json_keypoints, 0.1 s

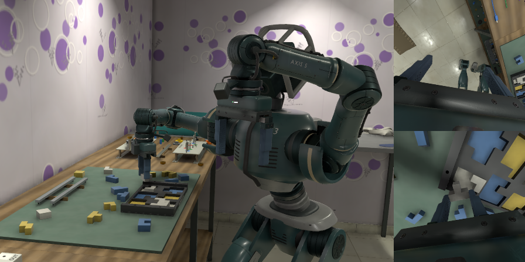R 276 -383 75, 0 0 -100, 21 98 0, 40. L 501 293 306, 0 0 -100, 0 -100 0, 110. Base. Camera 1152 890 499, -65 -74 -17, -75 66 3
{"right": {"points": [276.4, -383.2, 194.6, 269.5, -412.0, 74.5, 282.4, -353.2, 74.7]}, "left": {"points": [501.3, 292.6, 426.2, 501.4, 227.6, 306.2, 501.4, 357.6, 306.2]}, "base": [0.0, 0.0, 0.000]}

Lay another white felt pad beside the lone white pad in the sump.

{"right": {"points": [285.5, -373.5, 193.6, 269.4, -397.0, 73.5, 301.2, -348.6, 73.7]}, "left": {"points": [501.3, 292.6, 426.3, 501.4, 227.6, 306.3, 501.4, 357.6, 306.3]}, "base": [0.1, 0.0, 0.000]}
